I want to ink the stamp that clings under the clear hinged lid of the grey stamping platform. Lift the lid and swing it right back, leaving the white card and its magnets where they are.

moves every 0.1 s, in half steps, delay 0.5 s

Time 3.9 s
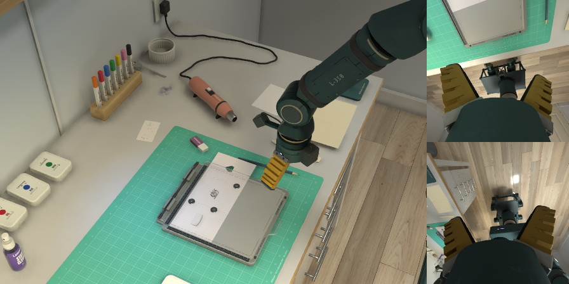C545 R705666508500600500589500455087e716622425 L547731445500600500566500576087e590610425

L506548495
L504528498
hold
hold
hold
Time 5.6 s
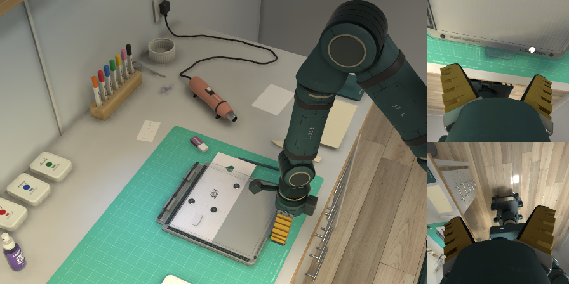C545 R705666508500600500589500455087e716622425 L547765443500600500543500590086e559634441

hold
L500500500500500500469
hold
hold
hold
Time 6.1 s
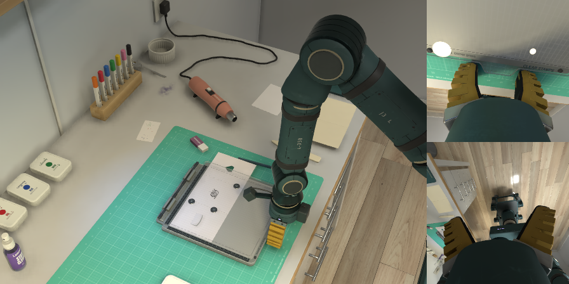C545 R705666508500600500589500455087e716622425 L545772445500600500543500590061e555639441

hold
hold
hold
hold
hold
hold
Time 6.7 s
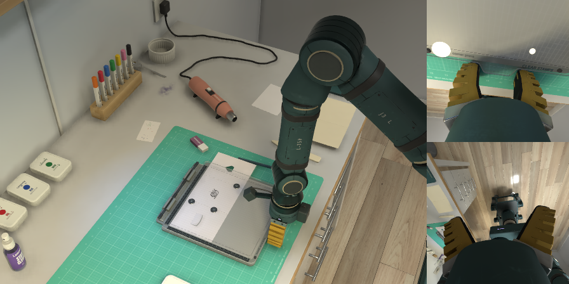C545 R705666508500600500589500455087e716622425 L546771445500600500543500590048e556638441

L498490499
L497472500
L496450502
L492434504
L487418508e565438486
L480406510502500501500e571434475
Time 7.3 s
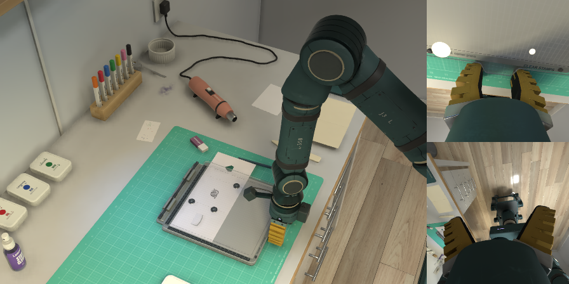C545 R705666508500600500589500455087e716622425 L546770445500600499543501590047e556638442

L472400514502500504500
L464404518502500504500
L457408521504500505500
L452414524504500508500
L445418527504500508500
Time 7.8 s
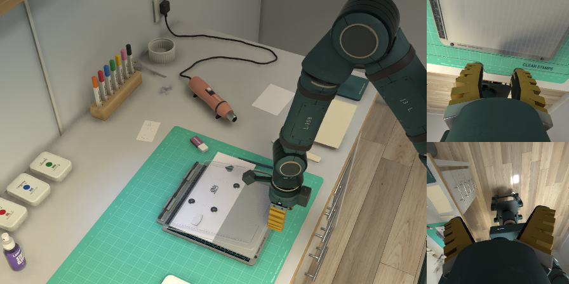C545 R705666508500600500589500455087e716622425 L543752446500600500543500590047e571624440

L439422529504500508500
L433430533504500508500
L427432535506500509506
L424440538506500509500
L421446539503500510500
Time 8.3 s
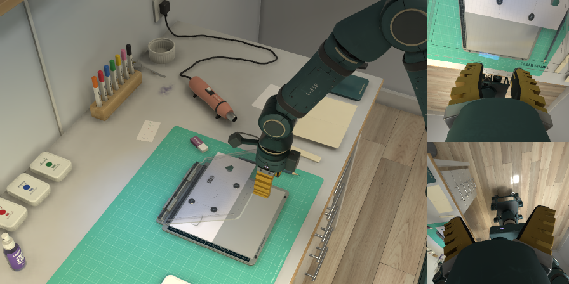C545 R705666508500600500589500455087e716622425 L532728451495600502543500590047e584614431

L417454541504500508500
L416460540504500508500
L423470537
L433478530500504503500
L450486520496524505500
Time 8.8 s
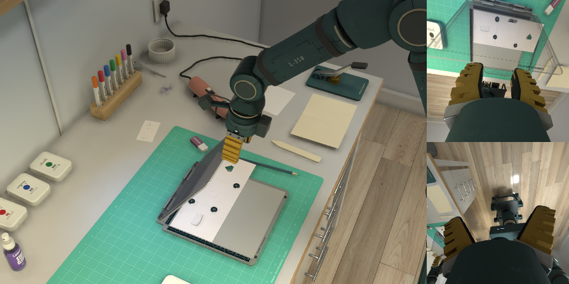C545 R705666508500600500589500455087e716622425 L514711460488599505543500590048e583614431

L465490514494548505500
L477494508491562506500
L484496501491564506510
L493500500494542505505
L500500500496516502500
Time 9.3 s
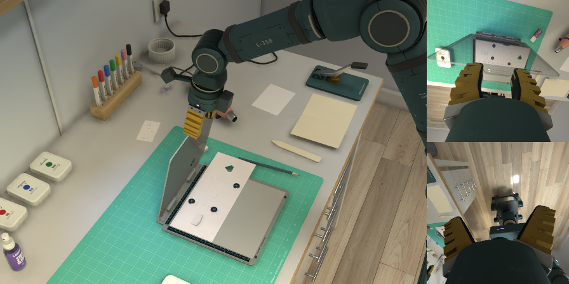C545 R705666508500600500589500455087e716622425 L495704469485599507549502587047e575621439

L502500501
L500500500500500500500
hold
hold
hold
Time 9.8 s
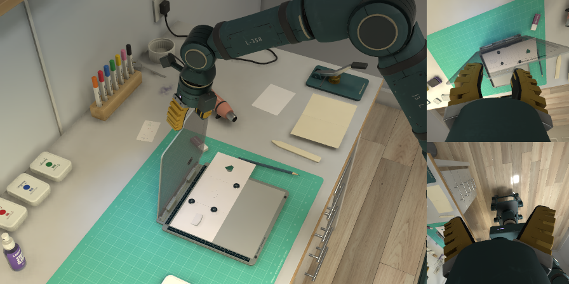C545 R705666508500600500589500455087e716622425 L491703470484598507580509560055e573623440

L498500509494536501500
L498500519488574503500
L495500524485592504500
L492498521485598504500
L488498516483600502500
L487502510484590501500
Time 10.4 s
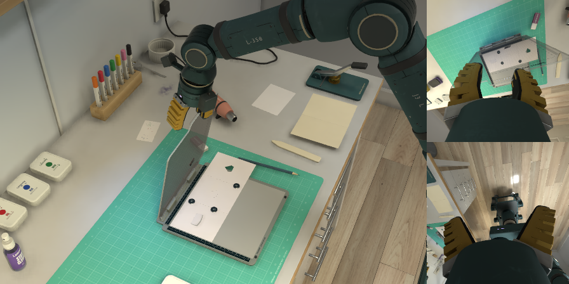C545 R705666508500600500589500455087e716622425 L491703471484599507585510551050e572623440

L489516512486558502500
L494530518485524506500
L501528538476508512500e494520528
L507520555465508517500
L508512563458510523500
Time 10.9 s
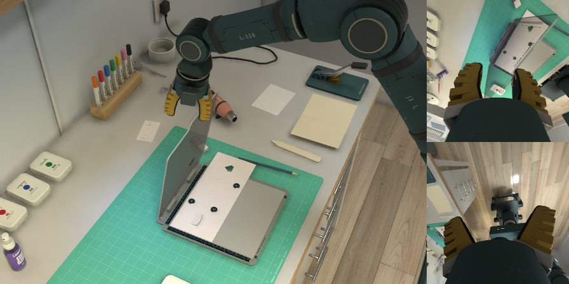C545 R705666508500600500589500455087e716622425 L490702476487599506595514473050e569626442

L508510563453512527500
L505508561450514527500
L501512553450516527500
L495518541450518527500
L490522530449520525500
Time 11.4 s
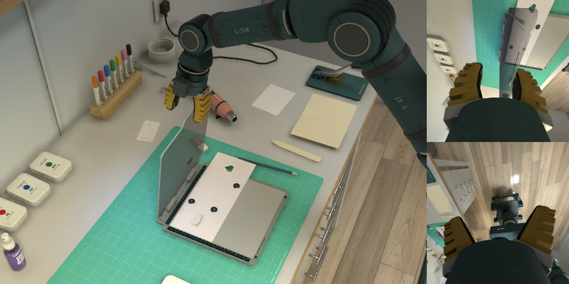C545 R705666508500600500589500455087e716622425 L489708485478597486586512450050e567633451

L486528519448520523500
L482536514449522522500
L474548511448526519500
L468562509446530512500
L464578508444532501500
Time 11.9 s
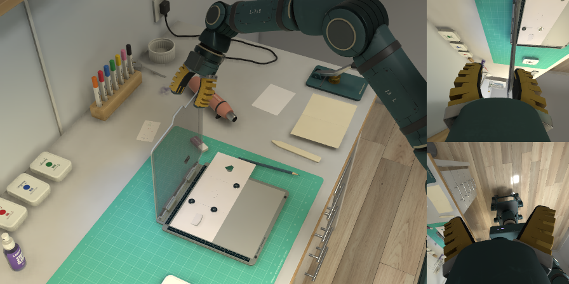C545 R705666508500600500589500455087e716622425 L489712498452573452575505434050e571646470

L460590510444532491500
L449586515451536479500
L440576520459538467500
L435574524465540459500
L434574526471542459500
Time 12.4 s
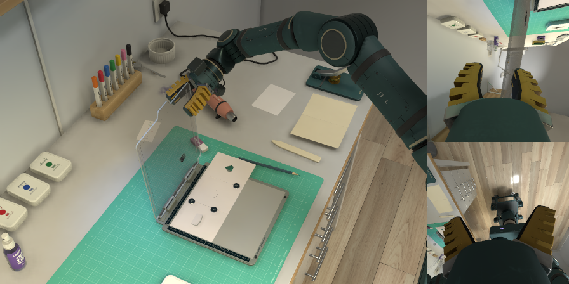C545 R705666508500600500589500455087e716622425 L483724502429536439558480421050e572668483

L443570523476538465500
L455562517481532471500
L469552512487526478500
L480540507489520484500
L495524506494512491500
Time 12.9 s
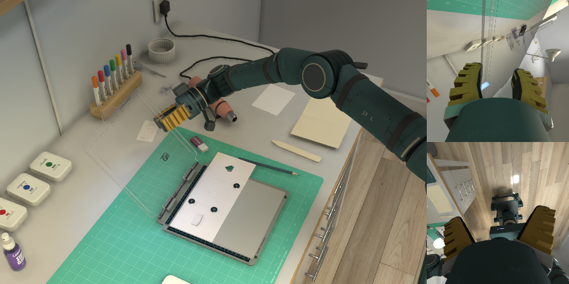C545 R705666508500600500589500455087e716622425 L468746508418533453519438424050e563690482

L507514508
L512506511
L513504512
L513500512
L516500512
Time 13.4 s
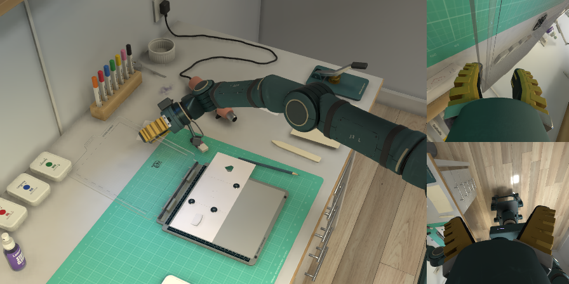C545 R704666508500600500589500455087e716623425 L460761512417545467486426434050e558704477

L516498512
L515500514
L510502510
hold
hold
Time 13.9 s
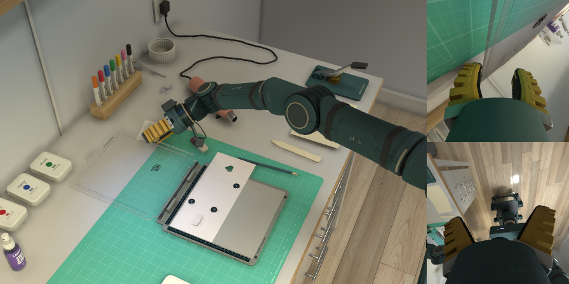C545 R705666508500600500589500455087e716622425 L463762515417545468486426434051e560704479

hold
hold
L509478504
L523454509500500500537
L538432513
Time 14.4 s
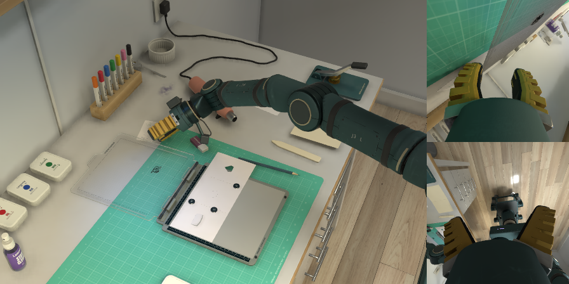C545 R705666508500600500589500455087e716622425 L466762517417545468486427434050e561704480

L550426510
L557422510
L558426508
L548442506
L535458503
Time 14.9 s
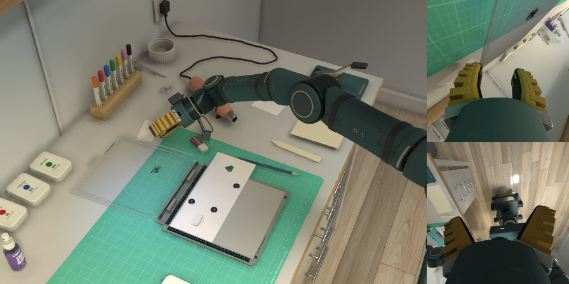C545 R705666508500600500589500455087e716622425 L469756519417545468486427434050e564692483

L519480502
hold
hold
hold
hold
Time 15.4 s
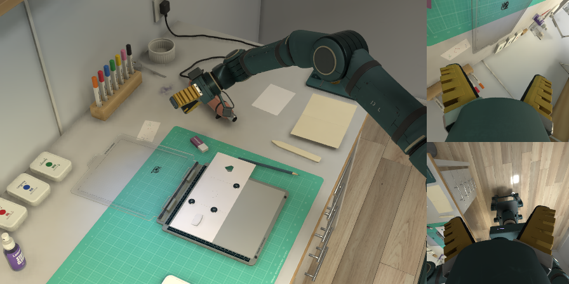C545 R705666508500600500589500455087e716622425 L483738521417545468485427434087e573669485

hold
hold
hold
hold
hold
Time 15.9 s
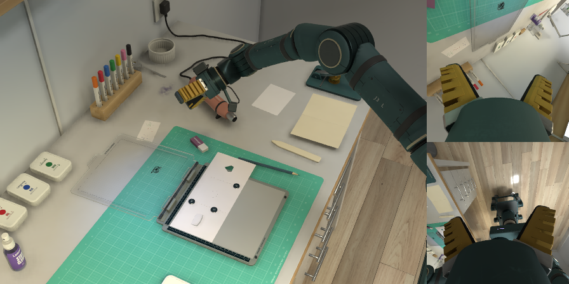C545 R705666508500600500589500455087e716622425 L484736521417545468486427434087e573668485

hold
hold
hold
hold
hold
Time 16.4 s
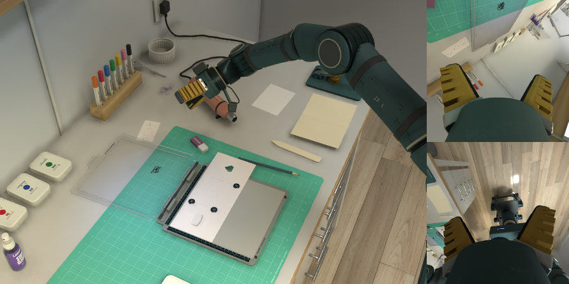C545 R705666508500600500589500455087e716622425 L484736521417545468486427434087e573668485

done
